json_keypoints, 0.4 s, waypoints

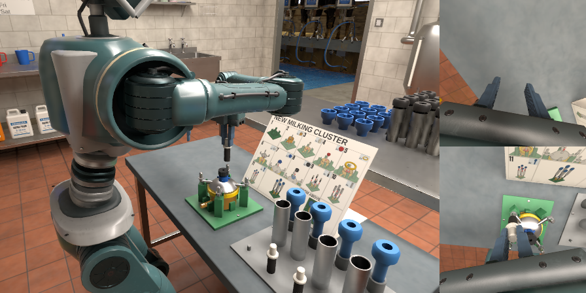R 412 56 203, 0 0 -100, 35 -94 0, 15. L 369 330 134, 0 0 -100, 79 -62 0, 46. Base. Camera -132 -722 601, 50 76 -40, 84 -55 1
{"right": {"points": [411.6, 56.2, 322.7, 405.6, 73.1, 202.7, 417.9, 39.9, 202.6]}, "left": {"points": [369.8, 330.0, 254.1, 395.5, 309.1, 134.1, 343.4, 350.2, 134.1]}, "base": [0.0, 0.0, 0.000]}

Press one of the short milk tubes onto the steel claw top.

{"right": {"points": [413.8, 54.5, 302.5, 410.6, 64.1, 182.6, 417.6, 45.3, 182.5]}, "base": [0.0, 0.1, 0.000]}
